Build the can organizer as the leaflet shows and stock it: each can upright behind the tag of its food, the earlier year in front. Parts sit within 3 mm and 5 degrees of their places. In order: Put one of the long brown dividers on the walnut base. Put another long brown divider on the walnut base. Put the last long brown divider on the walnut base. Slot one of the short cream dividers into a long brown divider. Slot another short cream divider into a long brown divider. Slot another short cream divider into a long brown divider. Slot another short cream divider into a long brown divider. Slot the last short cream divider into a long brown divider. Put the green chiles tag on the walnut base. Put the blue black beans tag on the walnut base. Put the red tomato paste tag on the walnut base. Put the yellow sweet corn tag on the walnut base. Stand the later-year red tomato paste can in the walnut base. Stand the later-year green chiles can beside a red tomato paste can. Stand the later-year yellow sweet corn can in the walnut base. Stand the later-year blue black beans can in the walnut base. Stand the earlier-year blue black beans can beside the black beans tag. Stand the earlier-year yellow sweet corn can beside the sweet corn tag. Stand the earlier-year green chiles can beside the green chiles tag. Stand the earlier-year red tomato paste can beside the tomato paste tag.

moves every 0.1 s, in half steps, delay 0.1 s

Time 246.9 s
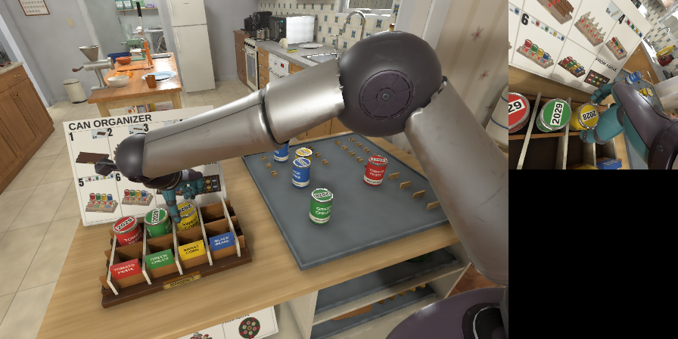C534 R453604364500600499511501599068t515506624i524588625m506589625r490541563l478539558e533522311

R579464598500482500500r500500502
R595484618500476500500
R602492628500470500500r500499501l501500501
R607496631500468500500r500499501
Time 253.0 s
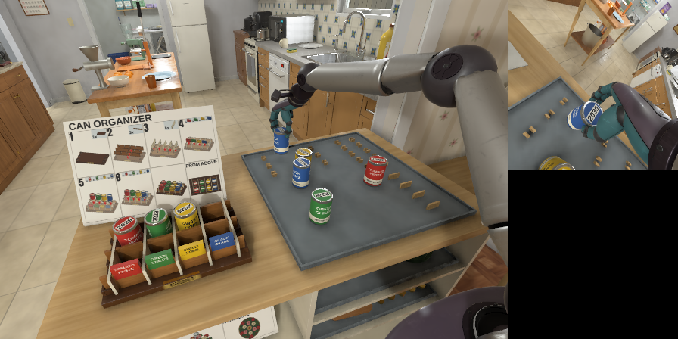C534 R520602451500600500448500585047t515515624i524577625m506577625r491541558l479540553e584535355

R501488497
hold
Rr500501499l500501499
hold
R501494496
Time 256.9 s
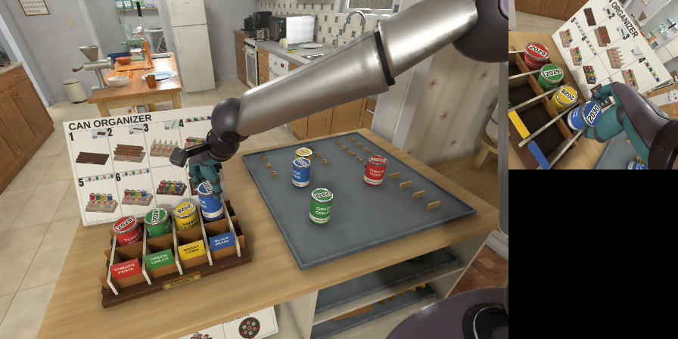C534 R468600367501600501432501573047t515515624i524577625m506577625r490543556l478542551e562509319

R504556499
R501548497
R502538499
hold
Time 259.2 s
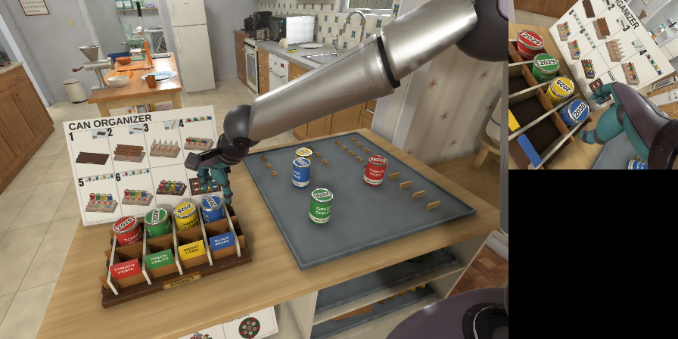C534 R476602373501600501430500571069t514505624i524589625m506589625r490540565l478539559e568508321

R637486593499478503500e622506550
R643494598498476501500e632518559
R645494599501474502500e637530562
R647496598501474502500
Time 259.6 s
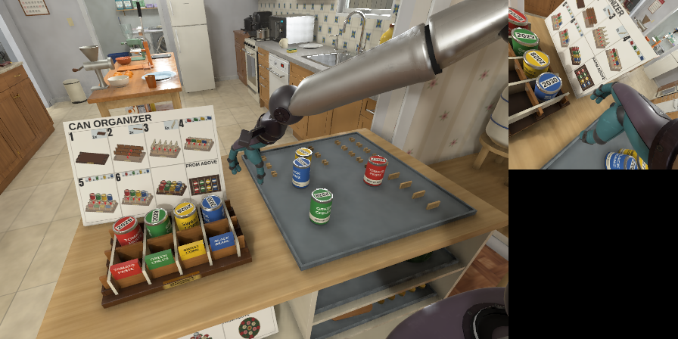C534 R497600387501600500422501563069t514505624i524589625m506589625r490540566l478539559e586509328

R645496597501474502500
R639496593501476502500
R628498586500478500500
R613502574500482500500
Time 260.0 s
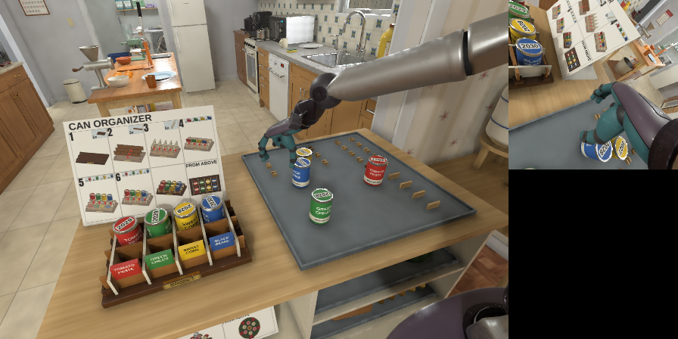C534 R518600402500600501415500552069t514505624i524589625m506589625r490540566l478539559e606517337

R597506562
R576512550
R554520535500496500500
R534520520
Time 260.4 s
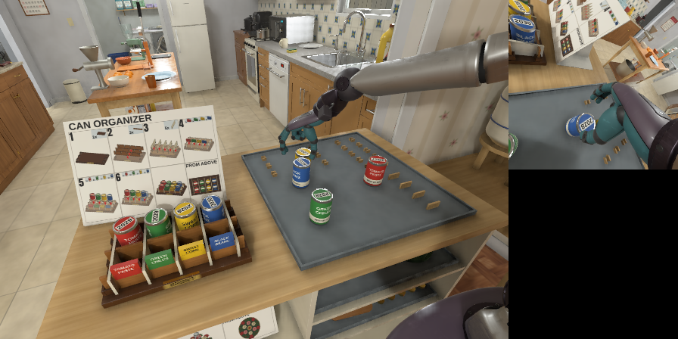C534 R531602411500600501412500548069t514505624i524589625m506589625r490540566l478539559e616523340

R518516509
R509506503500500500500
hold
hold
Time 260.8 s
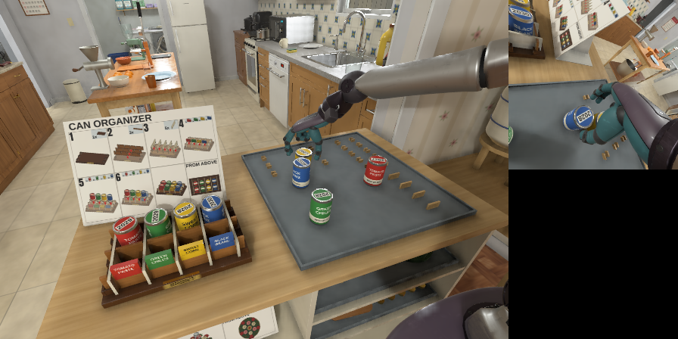C534 R533604412500600500412500547069t514505624i524589625m506589625r490540566l478539559e617525341

hold
R499512498
R499526498
R499538498
R499542498e504520518
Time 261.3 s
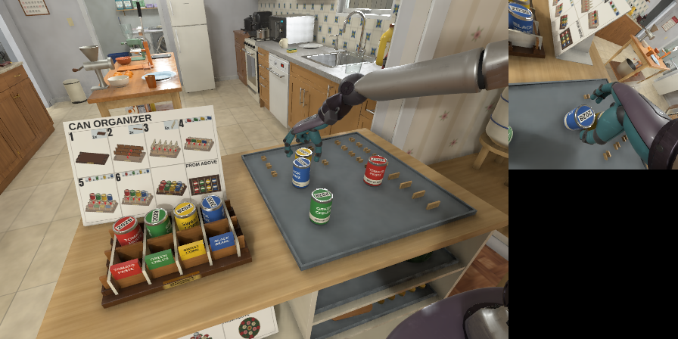C534 R533607412500600500412500547069t514505624i524589625m506589625r490540566l478539559e617526342

R501536497
R501530497
R501518497
hold
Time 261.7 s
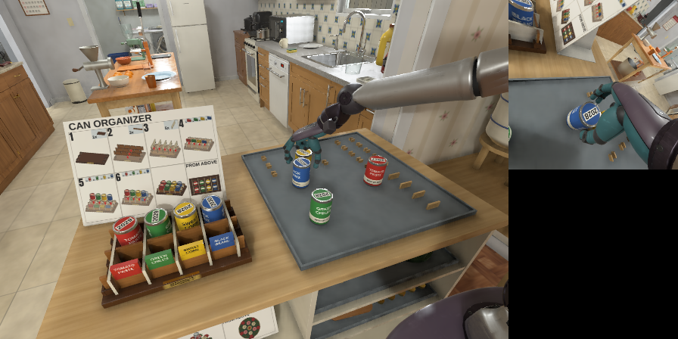C534 R533612412500600500412500547069t514505624i524589625m506589625r490540566l478539559e618528344

hold
Rt501506500i500494500m500495500
hold
Rt500506500i500494500m500495500
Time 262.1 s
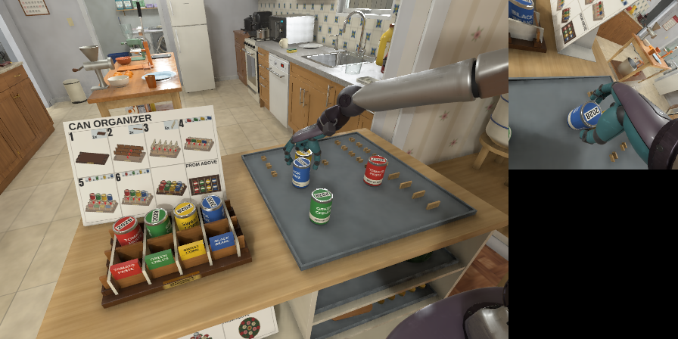C534 R533612412500600500412500547061t515509624i524584625m506585625r490540566l478539559e618528344

Rt500505500i500495500m500495500
Rt500504500i500495500m500495500
Rt500504500i500495500m500495500
Rt500504500i500495500m500495500
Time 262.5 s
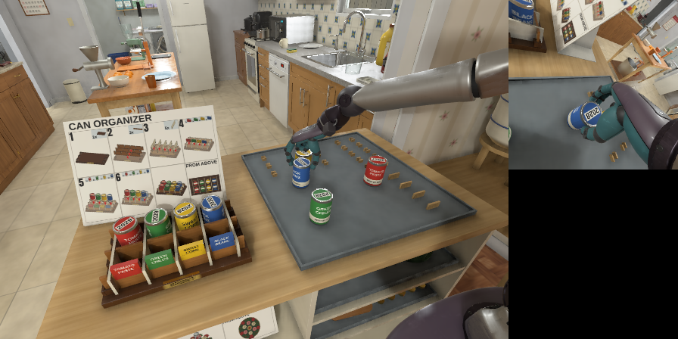C534 R533612412500600500412500547050t515514624i524579625m506579625r490540566l478539559e618528344

Rt500499500i499500500m500499500
Rt500505500i500498500m500498500
Rt501511499i499496500m500496499r500500497l501501498
Rt501516498i500493499m500494498
R502488499t501514498m500494498l501501497
R500474500t501515498i499491499m500492498r500500497
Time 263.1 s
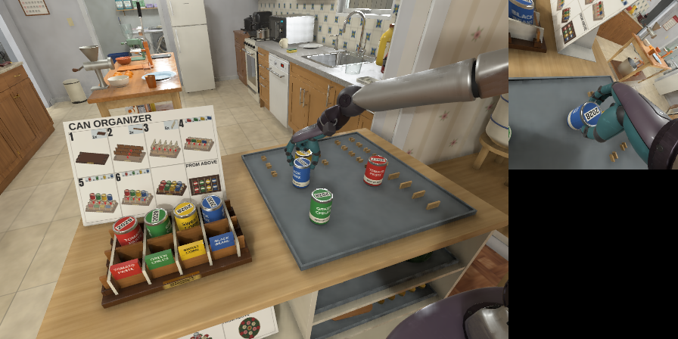C534 R533612412500600500412500547048t515515624i524578625m506578625r490541563l479540558e618528344

R499454498l500500498
R499442498i499492499r500500497l500500498
R501436497r500500497l500500498
R501440497
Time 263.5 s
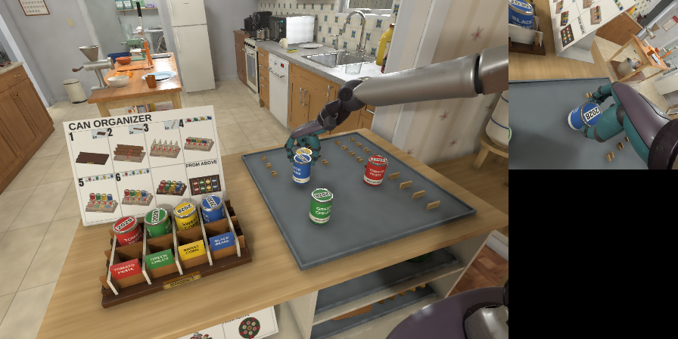C534 R532606412500600500412500547047t515515624i524577625m506578625r491540560l479540555e618526342

R501456497m500493499r499501497l500501498
hold
R501488497
Rr500501499l500501498
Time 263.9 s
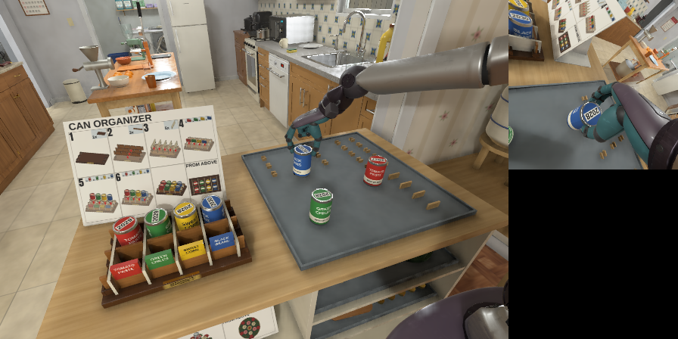C534 R533600412500600500412500547047t515515624i524577625m506578625r490541557l478541553e617524340

hold
hold
R490476489r500501499
R478454474
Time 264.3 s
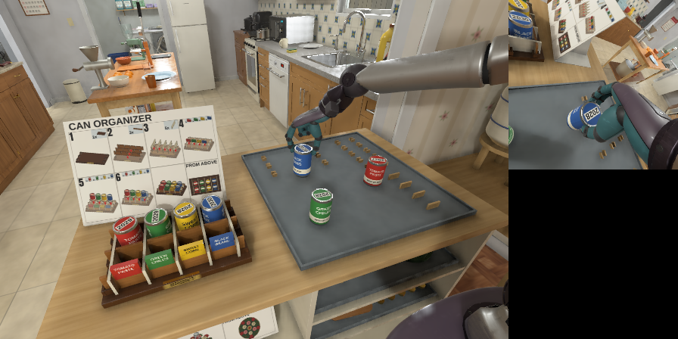C534 R533600412500600500412500547047t515515624i524577625m506578625r490542556l478542551e617524340

R460434444500498500500
R444430415500496500500
R430440386500490500500
R421456366500482500500
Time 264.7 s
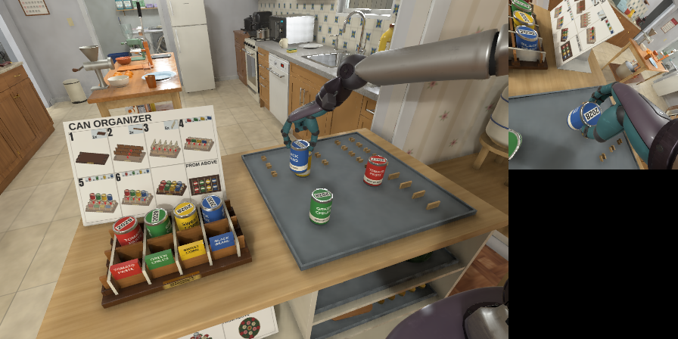C534 R527591404500600500411500546047t515515624i524577625m506578625r490543556l478542551e614517333

R414472352500476500500e479462456
R412486346500472500500
R404494347498472501500
R396496354498472501500
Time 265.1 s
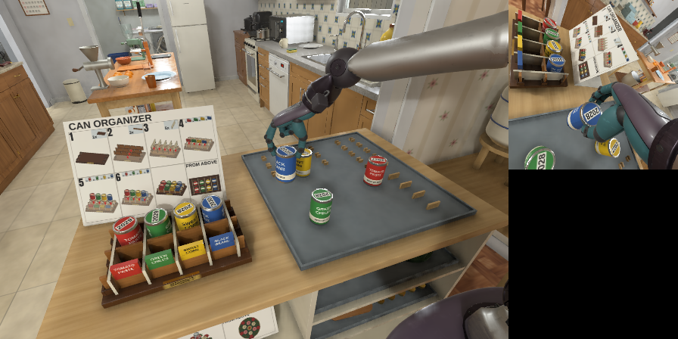C534 R513587382500600501406500535047t515515624i524577625m506578625r490543556l478542551e610511327

R382496369498472501500
R373498385500472500500
R369500405500474500500
R373500425500478500500
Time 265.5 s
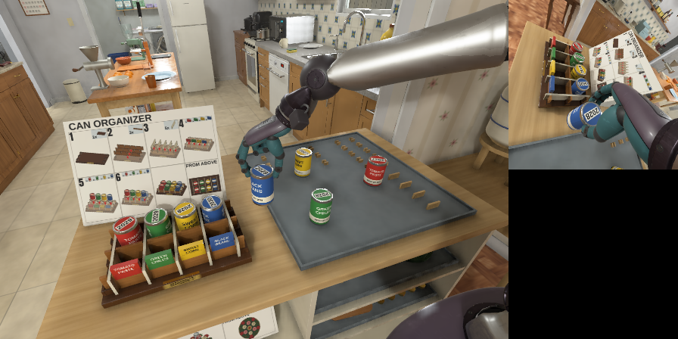C534 R495587363500600500402500521047t515515624i524577625m506578625r490543556l478542551e599509328

R387502439498484501500
R404506452
R428514463501494502500
R453520474
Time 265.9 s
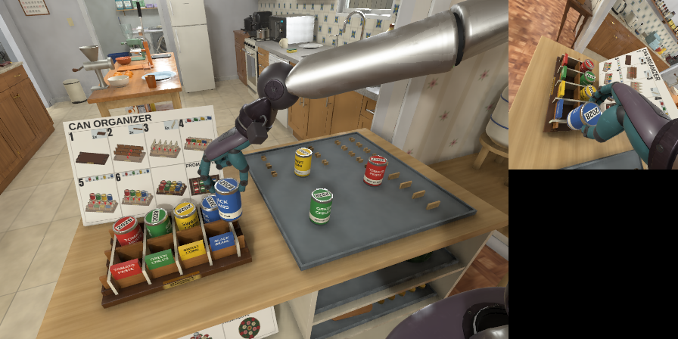C534 R478588353501600499401501513047t515515624i524577625m506578625r490543556l478542551e586511332

R475516483
hold
hold
hold
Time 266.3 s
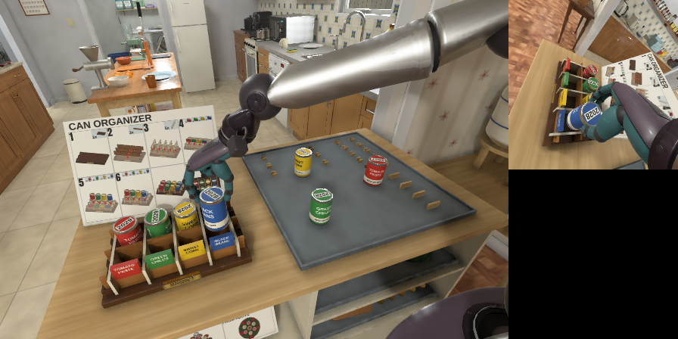C534 R473590351500600500401500512047t515515624i524577625m506578625r490543556l478542551e583512332

hold
R502502499
R502506499
R502512499e498510513
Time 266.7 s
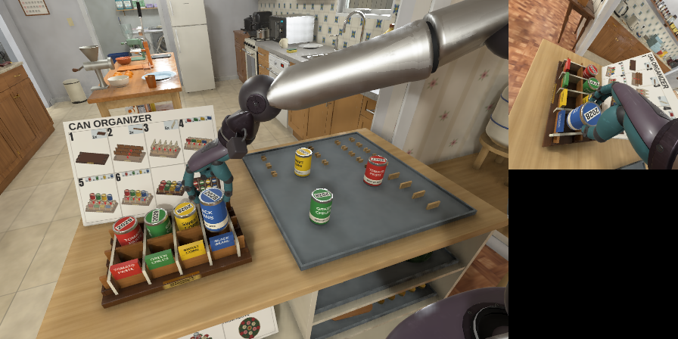C534 R473591351500600500401500512047t515515624i524577625m506578625r490543556l478542551e583512333

R502516499498500501500e496512514
R504530499e494512515
R504542499e488512515
R504552499500500500500e484514516
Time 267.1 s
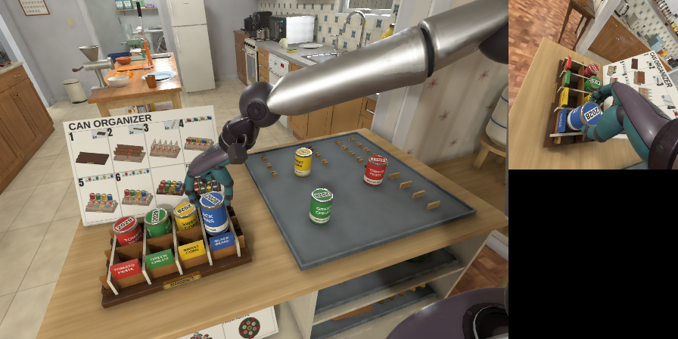C534 R473595351500600499401500512047t515515624i524577625m506578625r490543556l478542551e582513335

R502558499
R504560499
R501558497
R503550497
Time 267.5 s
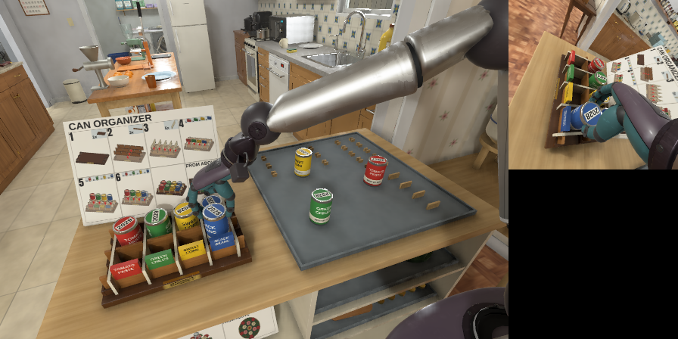C534 R473605351500600499401500512047t515515624i524577625m506578625r490543556l478542551e580516337

R503538497
R504522499
hold
R502502499
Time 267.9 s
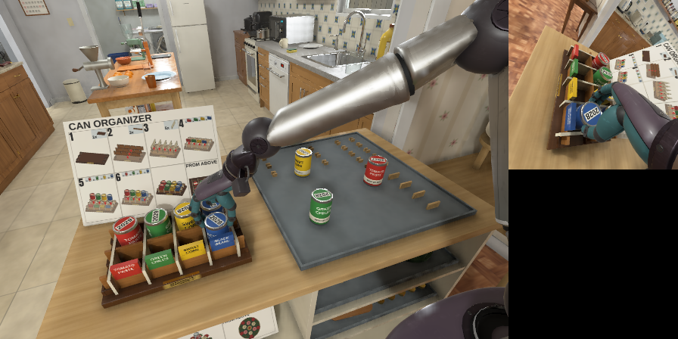C534 R473610351500600499401500512047t515515624i524577625m506577625r490543556l478542551e578517338

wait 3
R502500499t500508499i499496499m500497499
Rt499500500i500500501m500499500
Rt500498500i500502500m500502500
Rt500496500i500504500m500504500
Rt500494500i500508499m500508500r500499502l500499501
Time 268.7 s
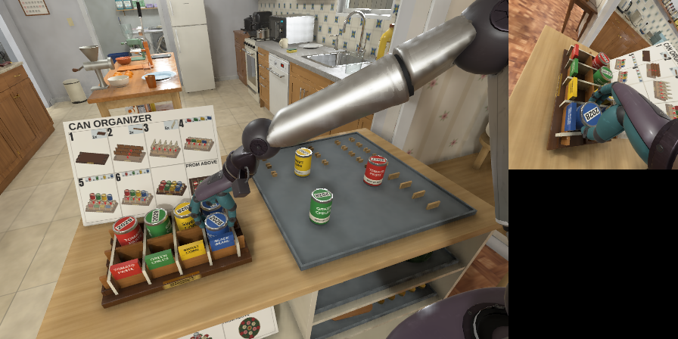C534 R473610351500600499401500512052t515512624i524579626m506579625r490543556l478542551e578517338

Ri500506500m500506500r500497503l501497503
Rt500498500r500498506l501498505
Rr500499504
R504488499r500500503l500500502
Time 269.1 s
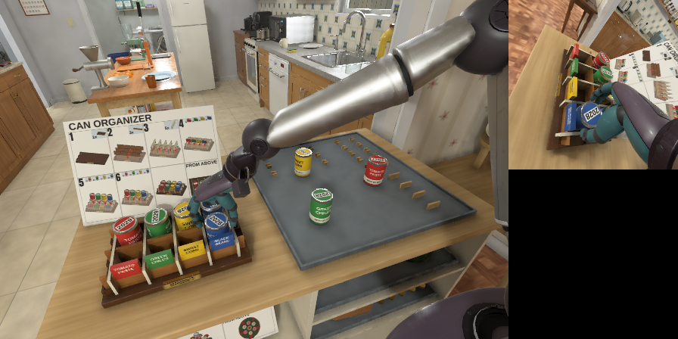C534 R473610351500600499401500512062t515508624i524585626m506585625r490540561l479539555e578517338

R504470499r500500502l500500503
R512452511t500497500i500504500m500504500r500500502
R527438529500502500500r500500502l500500503
R551444557500506500500t500497500m500503500r500500502
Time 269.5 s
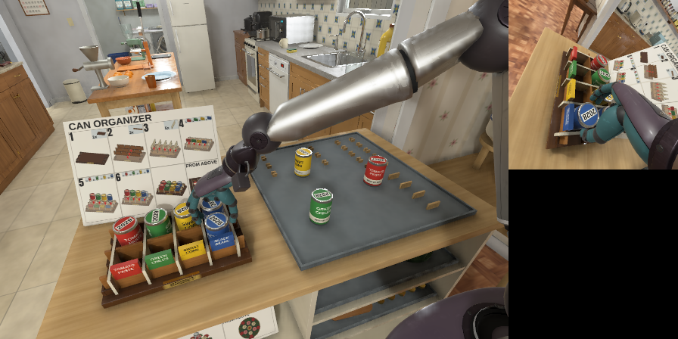C534 R474605352500600500401500512067t515506624i524588626m506588625r490540564l478539558e581516337

R575460585500512500500r500500502
R593480606500518500500r500500502
R603492619500524500500e575508509
R608496626500528500500e570510508
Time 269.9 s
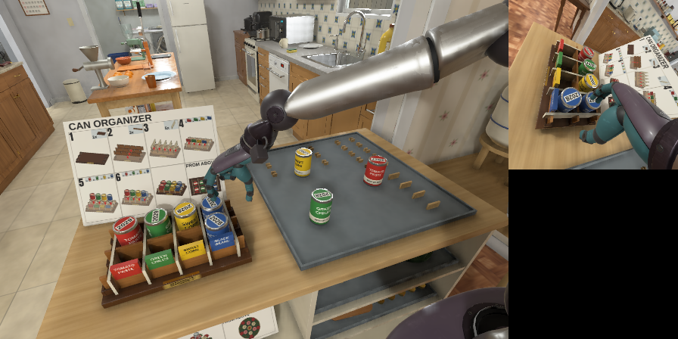C534 R486600367500600500402500520069t515505624i524589626m506589625r490540566l478539559e591516338

R610498627500530500500e566512507
R610498627502530499500e561514505
R610498627502530499500e555516507
R610498627502528499500e549518509
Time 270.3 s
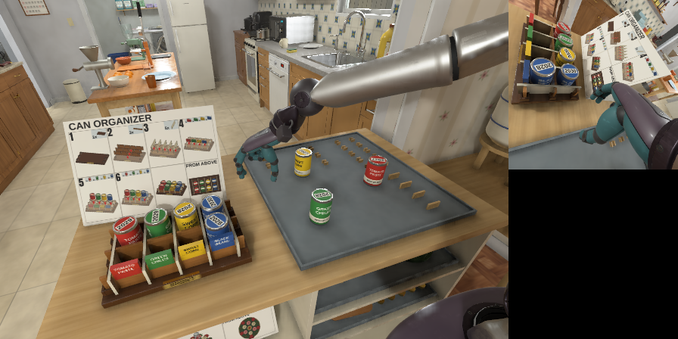C534 R502600386500600500406500535069t515505624i524589626m506589625r490540566l478539559e601518339

R611498629500528500500e544520513
R610498627500528500500e541522514
R607500624500528500500e535526518
R602498615502526499500e532528519
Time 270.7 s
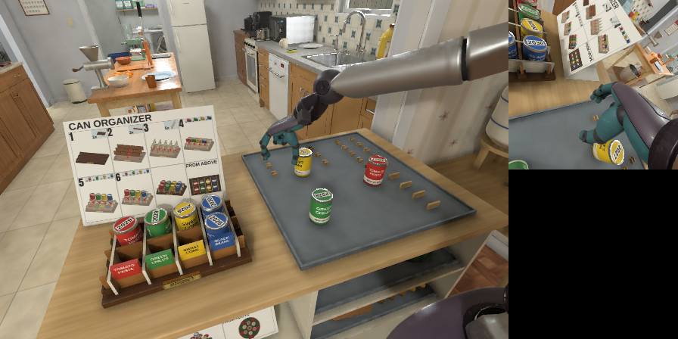C534 R518600406500600500412500548069t515505624i524589626m506589625r490540566l478539559e608521341

R593500606502524499500
R582500593502518499500
R571504579500512500500
R555512562
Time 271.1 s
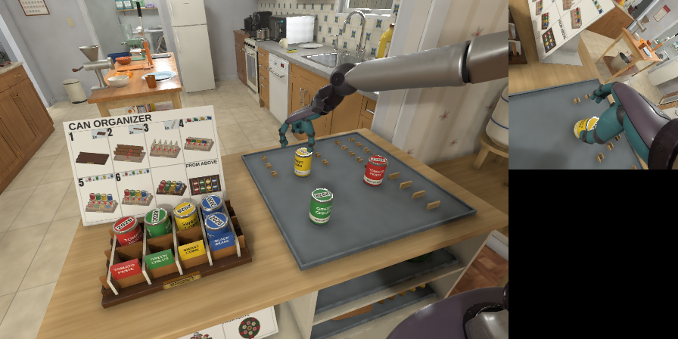C534 R531600422500600500418500557069t515505624i524589626m506589625r490540566l478539559e612525344

R537522542
R521522525
R512516511
hold
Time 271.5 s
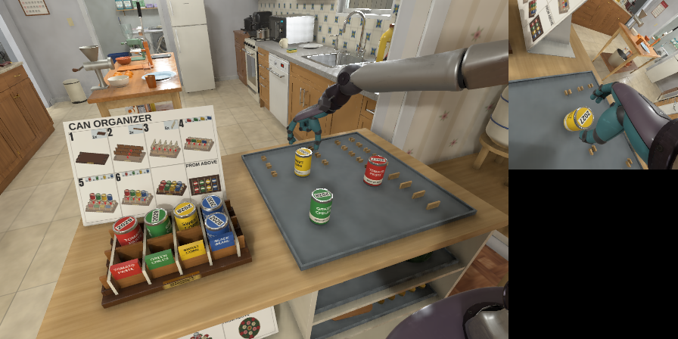C534 R536603427500600500419500558069t515505624i524589626m506589625r490540566l478539559e614529347

R502502499
hold
hold
R499512498
R499526498
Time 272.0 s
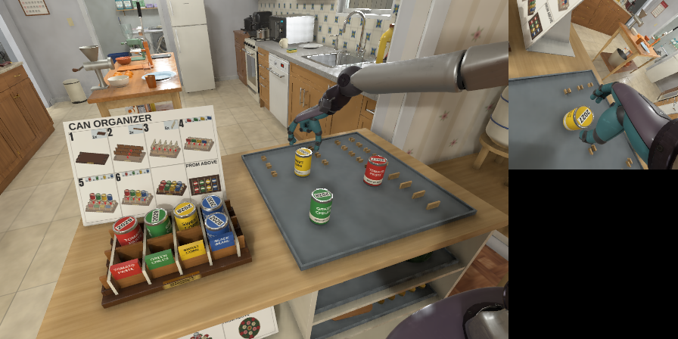C534 R536604428500600500419500558069t515505624i524589626m506589625r490540566l478539559e614529347

R501538497
R501540497
R501536497
R501530497
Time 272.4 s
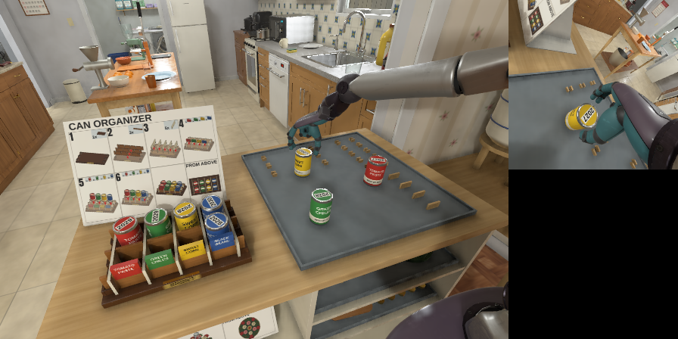C534 R536610428500600500419500558069t515505624i524589626m506589625r490540566l478539559e614531348

R501520497
hold
hold
Rt500505500i500496500m500495500
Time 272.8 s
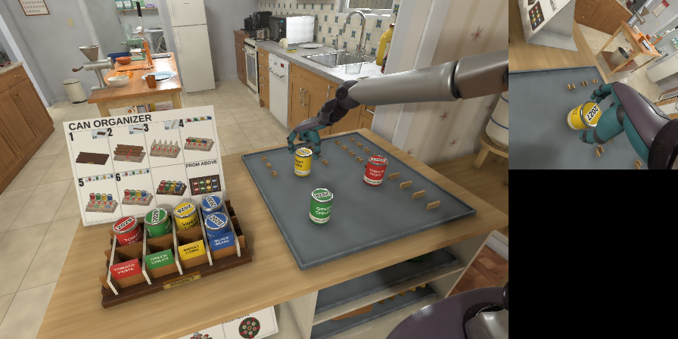C534 R536612428500600500419500558069t515505624i524589626m506589625r490540566l478539559e614532349

hold
Rt500505500i500496500m500495500
R499498498t500505500i500495500m500495500
Ri500495500m500495500
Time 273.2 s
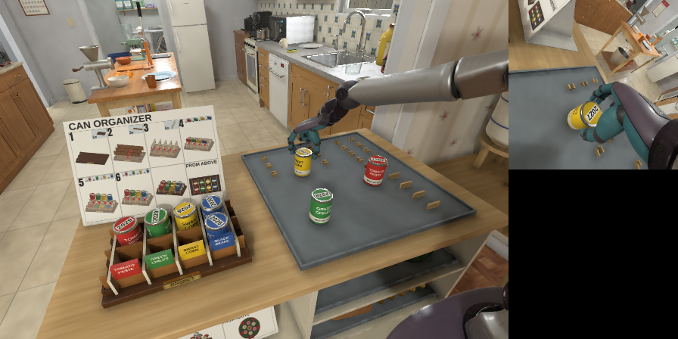C534 R537612428500600500419500558058t515511624i524584626m506583625r490540566l478539559e614532349

Rt500504500i500495500m500495500
Rt500504500i500495500m500495500
Rt500504500i500495500m500495500
Rt500499500i500495500m500500499
Rt500504500i499499500m500498499
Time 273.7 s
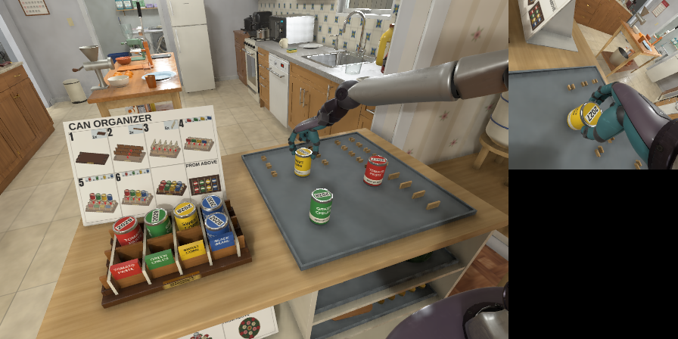C534 R536612428500600500419500558050t515513625i524577626m506578626r490540566l478539559e614532349

Rt500510499i499497499m500496499r500500498l501500498
Rt501516498i499495499m500493499r500500497
R501496497i499493499l501501497
R502486499t501515498i499492499m500492498r500500497
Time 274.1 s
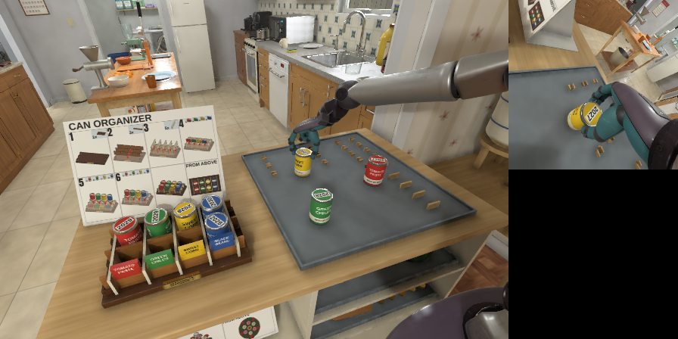C534 R536612428500600500419500558048t515515624i524578625m506578625r490540564l479539557e614532349

R501474497m500491498r500500497l501500498
R501454497r500500497l500500498
R499442498r500500497l500500498
R499436498
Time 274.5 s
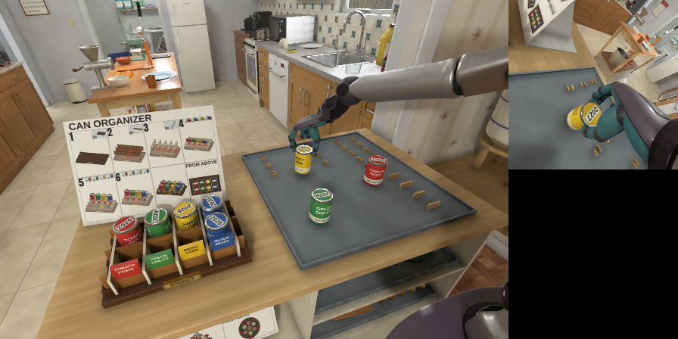C534 R536607427500600500419500558048t515515624i524577625m506577625r490540560l479540554e614530347

R499440498i500493499m500492499r500501497l500501498
R501456497
R501474497
Rt500515498r499501499l500501498
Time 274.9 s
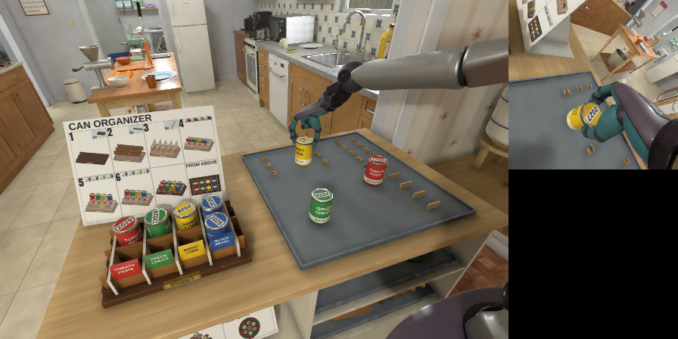C534 R536600427500600500419500558047t515515624i524577625m507577626r490541557l479541552e613528346

hold
hold
Rm499492498r500501499
R499492496
R492476490
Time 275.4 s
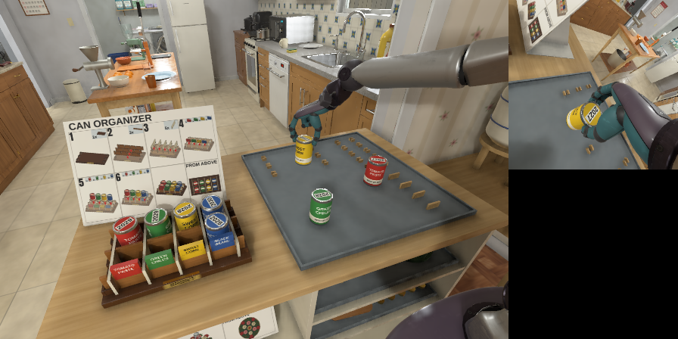C534 R536600427500600500419500558047t515515624i524577625m506577626r490542556l478542551e613528345

R482454479
R466428461
R450412445e477454463
R428408425500498500500e468448456
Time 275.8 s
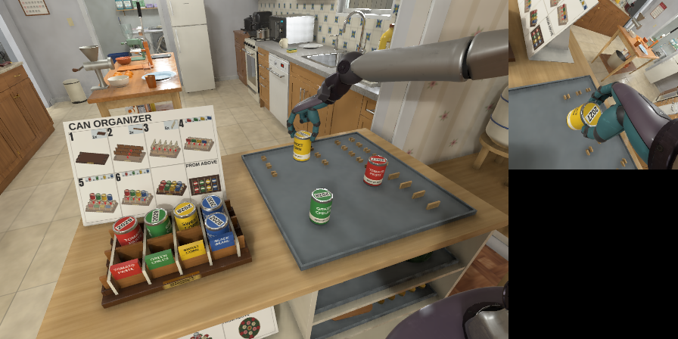C534 R532592423500600500419500558047t515515624i524577625m506577626r490542556l478542551e611523342

R412416407500494500500e463448453
R398436391502488499500e459452455
R390456381502484499500e457458460
R385474376502482499500e453466467
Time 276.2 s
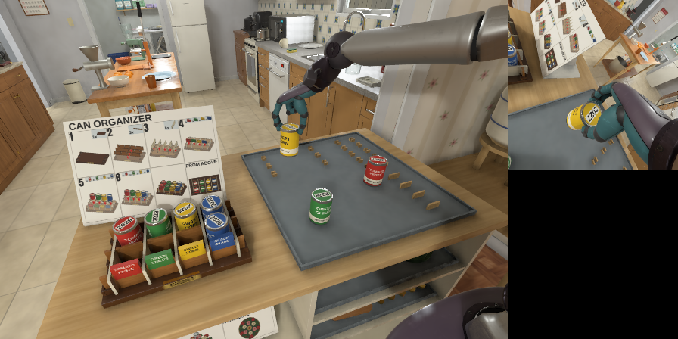C534 R518581409500600501416500554047t515515624i524577625m506577626r490542556l478542551e605515335

R383486377500482500500e451472472
R382494375500482500500e446476478
R382496375502482499500e443478481
R383498373502482499500
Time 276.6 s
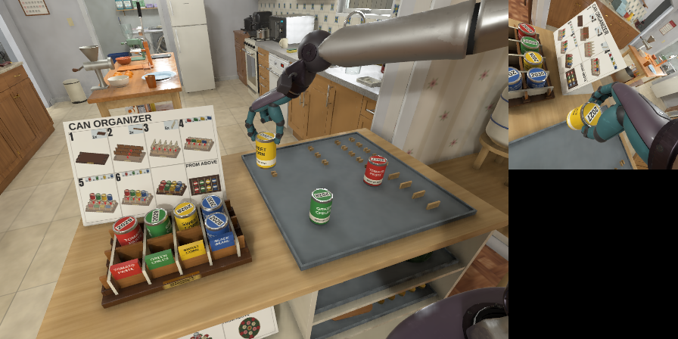C534 R500579390501600501411500546047t515515624i524577625m506577626r490542556l478542551e597511331

R383496373502482499500
R383498373500482500500
R384498375500482500500
R385500378501482502500
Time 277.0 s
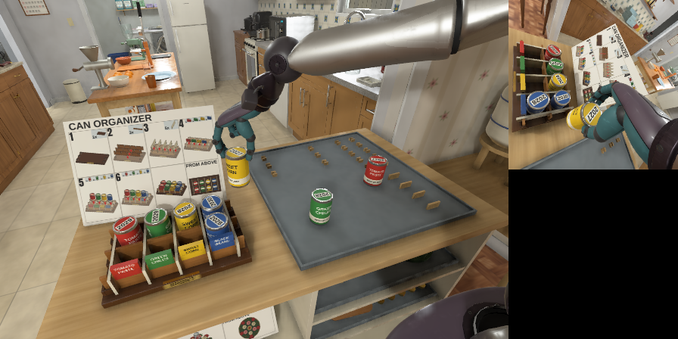C534 R481580371501600502407500538047t515515624i524577625m506577626r490542556l478542551e587509328

R388504381503482501500
R398512391503486501500
R410522402e429510496
R428536419500494500500e436514498
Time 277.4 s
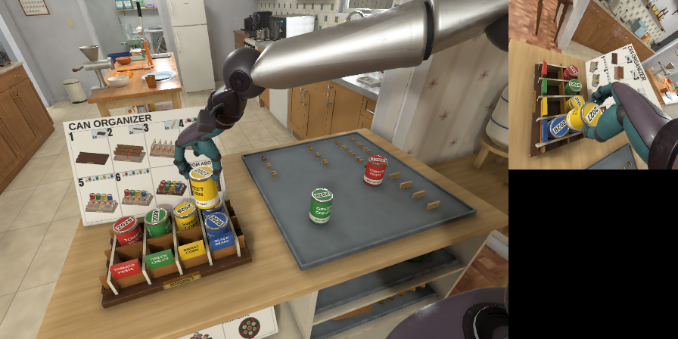C534 R465581354501600503405500530047t515515624i524577625m506577626r490542556l478542551e576509327

R447544438e446514501
R465546459
R480542473
R491530486
